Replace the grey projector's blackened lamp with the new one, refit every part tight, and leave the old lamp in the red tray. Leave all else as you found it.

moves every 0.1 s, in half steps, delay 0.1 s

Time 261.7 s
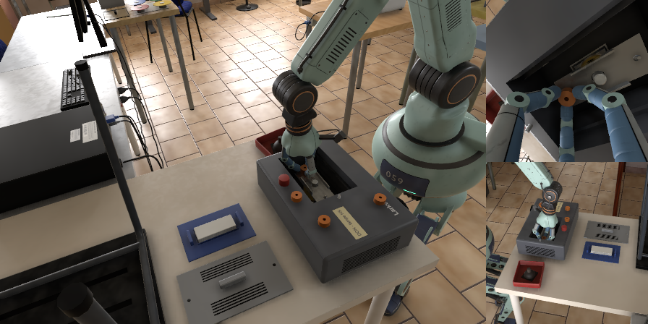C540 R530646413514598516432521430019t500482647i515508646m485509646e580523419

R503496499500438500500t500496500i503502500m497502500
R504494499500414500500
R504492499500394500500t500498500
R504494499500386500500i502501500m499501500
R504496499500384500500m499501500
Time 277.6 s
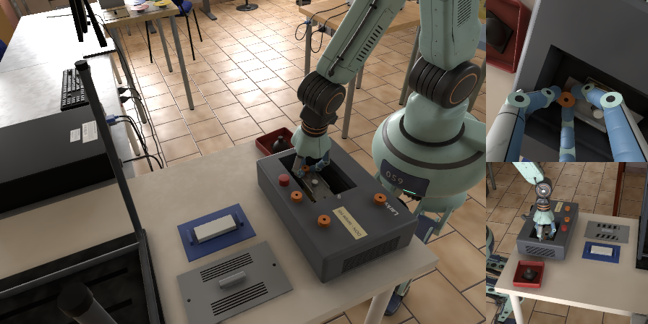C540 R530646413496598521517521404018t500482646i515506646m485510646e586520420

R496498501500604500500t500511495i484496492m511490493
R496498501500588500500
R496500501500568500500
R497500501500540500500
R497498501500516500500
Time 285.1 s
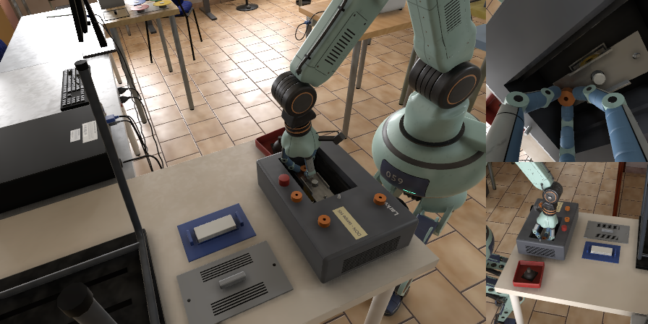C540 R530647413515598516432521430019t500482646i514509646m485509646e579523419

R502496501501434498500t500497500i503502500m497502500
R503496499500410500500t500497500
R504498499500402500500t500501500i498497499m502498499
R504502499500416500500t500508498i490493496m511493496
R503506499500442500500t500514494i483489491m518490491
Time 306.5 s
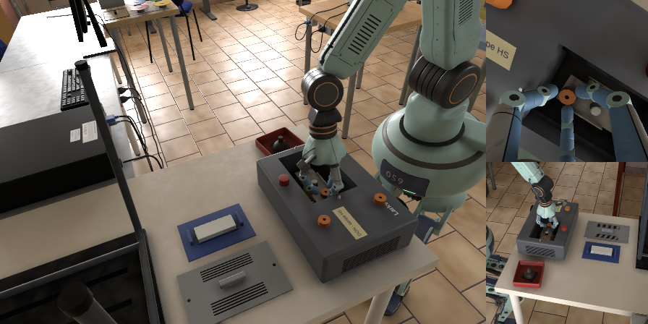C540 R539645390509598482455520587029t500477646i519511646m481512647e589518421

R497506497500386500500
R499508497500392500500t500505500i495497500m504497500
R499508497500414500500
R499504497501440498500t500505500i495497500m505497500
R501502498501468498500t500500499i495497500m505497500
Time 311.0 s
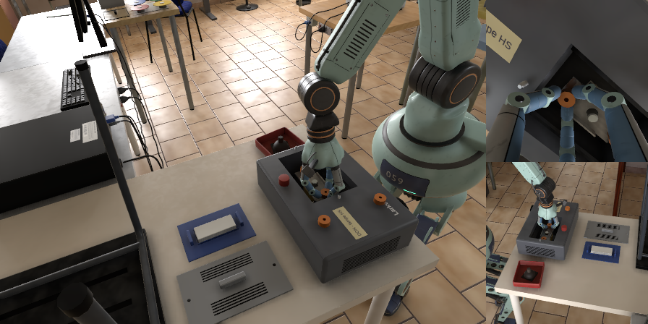C540 R539646390508598482461520590019t500482647i515508646m485509647e586519420

R504500501500614500500i486494493
R504498501500608500500
R504498499500600500500i486495493
R503500499500578500500
R502498501500556500500
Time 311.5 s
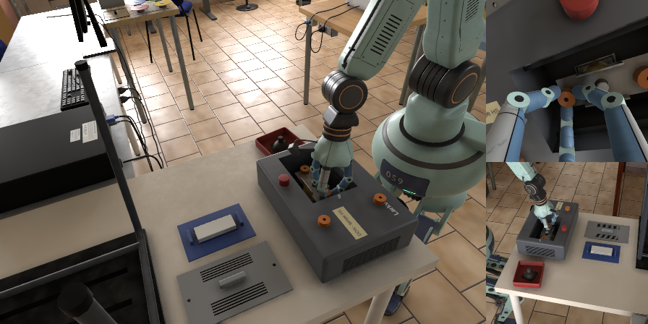C540 R539646390488598484555520581019t500482647i515508646m485508647e595516422

R502498501500530500500t500510496i488496495m512492494
Rt500509496i489497495m510493494
Rt500511496i488496495m511492494
Rt500512495i487495494m513491493
Rt500510496i489496495m510493495
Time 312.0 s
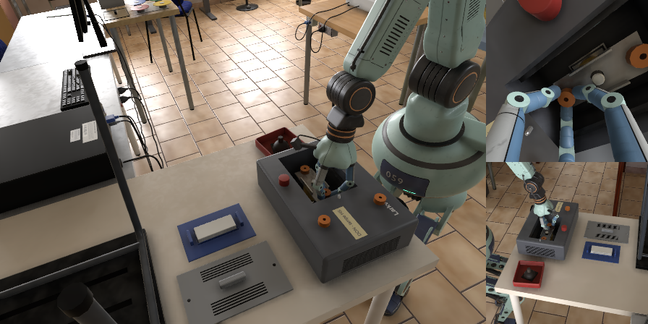C540 R539646390485598486570520569019t500482647i515508647m484508647e596516422

R500500500500494500500t500503498i496498498m504498498
R499498502500484500500t500499500i501501500m499501500
R499496502500460500500t500496500i503502500m497502500
R497496501500434500500t500495500i504502500m497503500
R497494501500410500500
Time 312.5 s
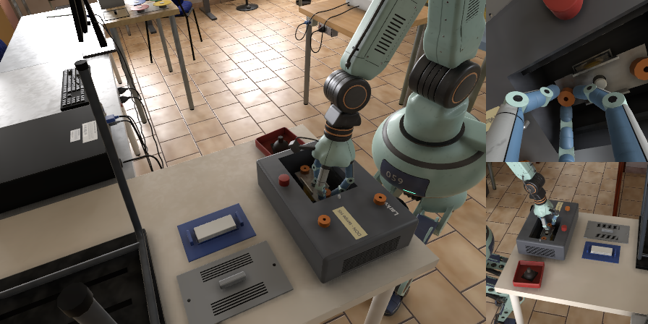C540 R539646390489598483552520583024t500479647i516509647m482509647e595516422

R496492501500392500500t500498500i503501500m498501500
R496494499500384500500i502501500m499501500
R496498499500384500500t500501500i501501500
R496500499500382500500
R497502497500384500500
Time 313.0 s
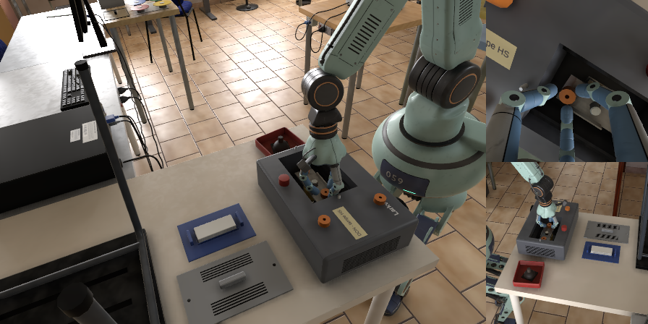C540 R539645390507598481465520592030t500476647i520511647m480511647e589518421

R497506497500386500500
R497508497501392498500t500506500i495498500m505497500
R499508497501414498500
R501506498500442500500t500506500i495497500m505497500
R501504498500468500500t500501499i495497499m505497499
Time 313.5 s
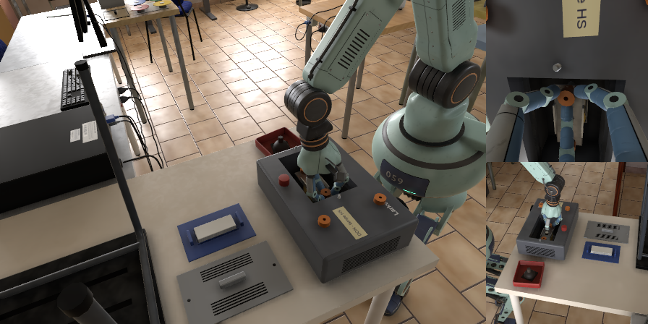C540 R538646390521598498403521515022t500480648i516510647m483510647e582522416

Rt500504498i497498498m504498498
R500500500500506500500t500508496i493496496m509496495
R499500502500520500500t500511496i491495495m511495494
R499500502499548502500
R499500502499576502500i490495495
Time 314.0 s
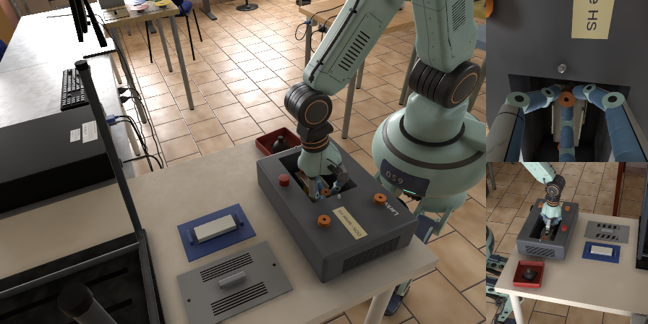C540 R538647390521598497404521517019t500482647i516508646m485509646e581523416

R501498503500598500500t500510496i488496495m511493495
R501498503500612500500t500511495i487495494m512491494
R501500503500614500500t500512495i485495493m513490493
R503498503499616502500
R503498503499616502500
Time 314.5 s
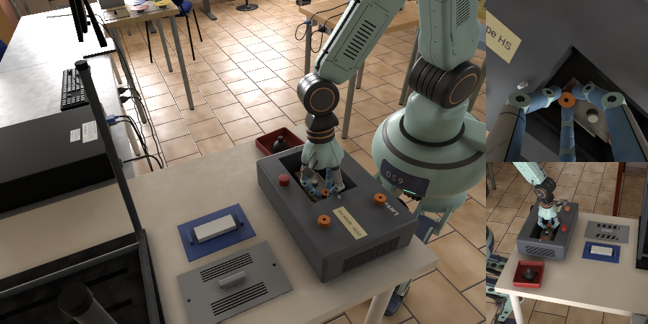C540 R539647390508598482461520590018t500482647i515507646m485509646e586519420

R504500501500614500500
R504498501498608499500
R504498501500600500500
R504500499500580500500
R503498499500554500500t500509495i489497495m511493494
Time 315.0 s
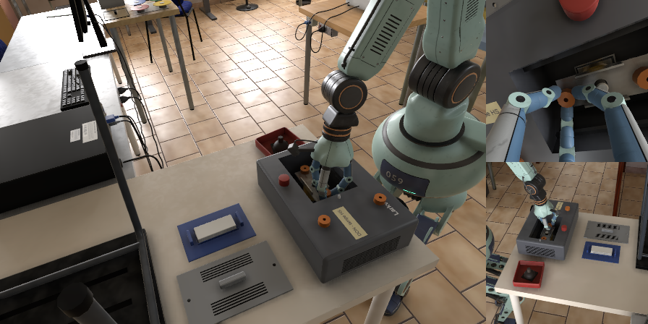C540 R539647390488598484555520581018t500482647i515507646m485509647e594516422

Rt500503499i496499499m504497499
R502498501500494500500t500499500i501500500m499500500
R499496502500462500500t500497500i503501500m497501500
R497496501500434500500t500495499i504502499m495502499
R497494501500408500500t500496499i504503499m496503499
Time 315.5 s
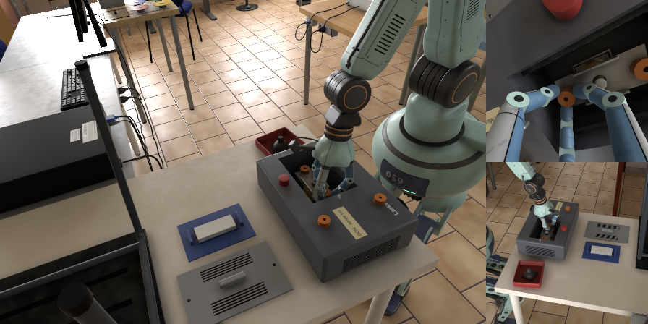C540 R539646390488598484558520579022t500480648i516508647m483509647e595516422

R496492501500392500500i503503500
R496494499500386500500t500499500m499501501
R496498499500382500500t500501500
R496500499500382500500t500501500
R497502497500384500500
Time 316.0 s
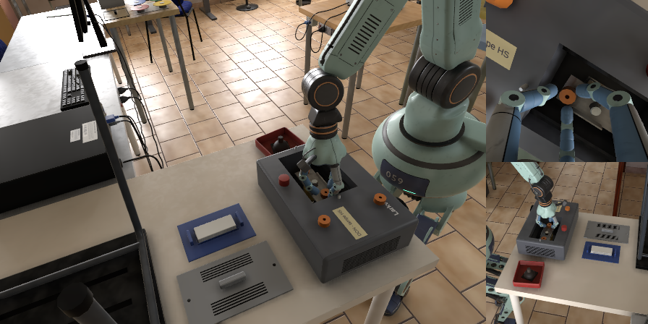C540 R539645390509598482455520587031t500477647i520511646m479512647e589518421

R497506497501386498500
R499508497501390498500t500505500i496498500m506497499
R499508497500414500500
R499506497500442500500t500505500
R501502498500470500500t500501500i496498500m504497500
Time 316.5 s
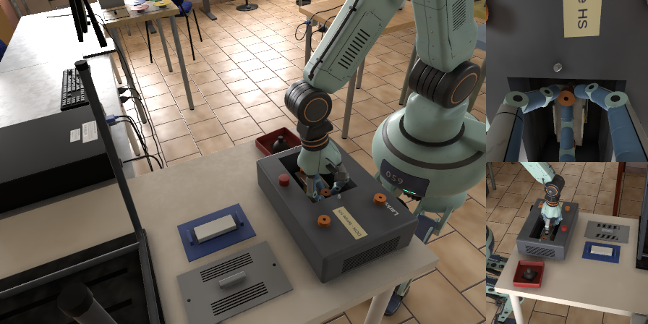C540 R538646390521598498403521515023t500481647i517510646m484510647e582522416

Rt500502500i499500500m501499500
R500500500500506500500t500506498i494497498m507496497
R499502502500520500500t500510495i490494494m512494493
R499502502500546500500t500512494i487492492m514492491
R499500502500576500500i487493493m513492493
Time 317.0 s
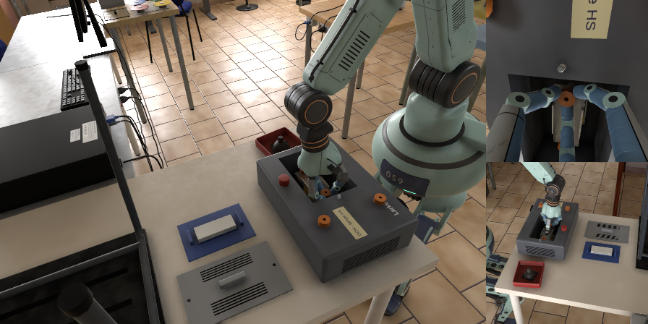C540 R538646390521598497404521517019t500482647i516508646m485509646e581523416

R501500503500598500500t500507497i492497496m508494496
R503498503499610502500t500508497i491497496
R503498503499614502500t500509496i490496495m510493495
R503500503500616500500t500510495i488494494m512492493
R504500501500616500500t500511495
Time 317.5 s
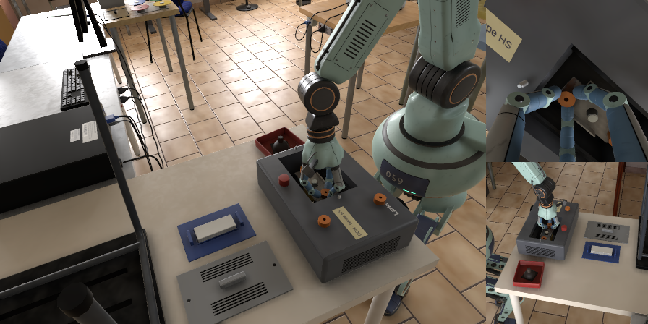C540 R539646390510598483450520585019t500482647i516509646m485509646e586519420

R504498501500614500500i488494494
R504498501500610500500
R503498499500600500500
R503498499500580500500
R502498501500558500500
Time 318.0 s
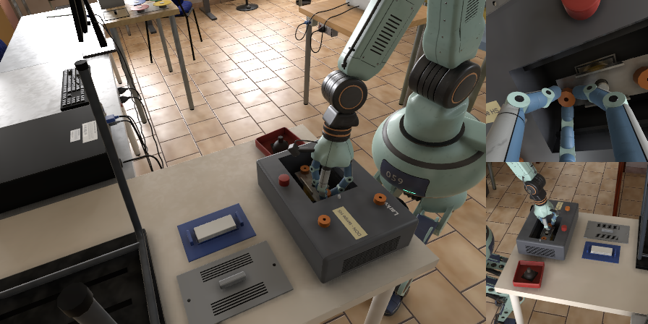C540 R539647390489598484554520581019t500482646i516508646m486509646e594516422

R500498500500532500500t500509496i489496495m509492495
Rm510492495
Rt500510495i488495494m511491494
hold
Rt500508497i491496496m509493495
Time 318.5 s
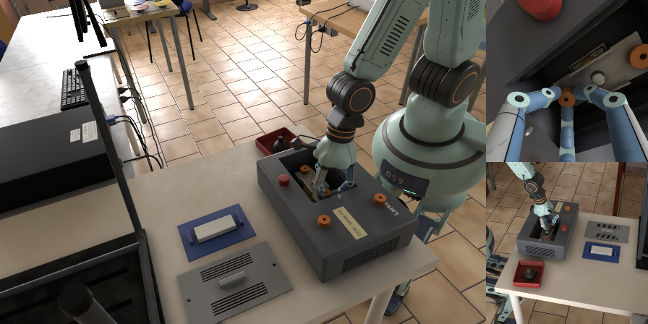C540 R539646390485598486570520569019t500482646i515509646m485509646e596516422

R500498500499494502500t500502499i497498499m503498499
R500498500499482502500t500499500i501500500m499501500
R499498502500460500500t500497500i503501500m497502500
R499496502501434498500t500497500i503502500m497502500
R497494501501410498500i502501500
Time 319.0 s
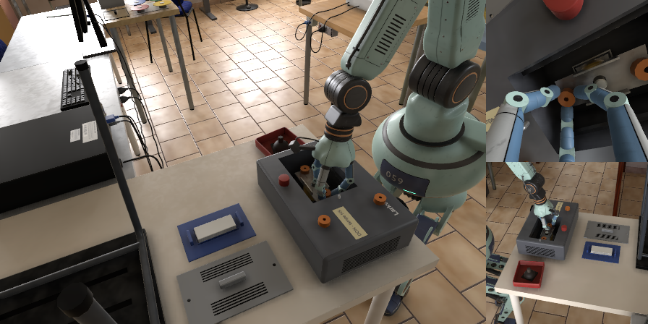C540 R539646390489598483552520583024t500480647i517510646m483510646e595516422

R496492501500392500500t500498500
R496494501500384500500
R496496499500384500500i501500500m499500500
R497500497500382500500i501501500
R497504497500382500500
